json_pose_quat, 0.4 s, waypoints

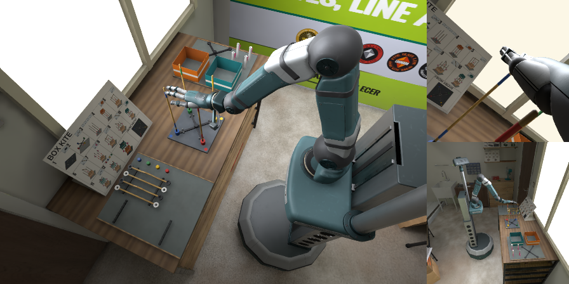R 569 -109 290, 42 -10 -90, 88 -22 43, 30, tips 55 103 74, 27 143 97, 4 153 102. Base. Camera 292 413 1076, 16 -45 -88, -96 -27 -3
{"arm": {"position": [0.569, -0.109, 0.290], "rotation": [0.173, 0.768, 0.601, 0.138], "gripper": 0.030, "thumb": [0.055, 0.103, 0.074], "index": [0.027, 0.143, 0.097], "middle": [0.004, 0.153, 0.102]}, "base": [0.000, 0.000, 0.000]}

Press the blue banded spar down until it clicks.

{"arm": {"position": [0.660, -0.128, 0.303], "rotation": [0.146, 0.772, 0.607, 0.117], "thumb": [0.056, 0.103, 0.074]}, "base": [0.000, 0.000, 0.001]}
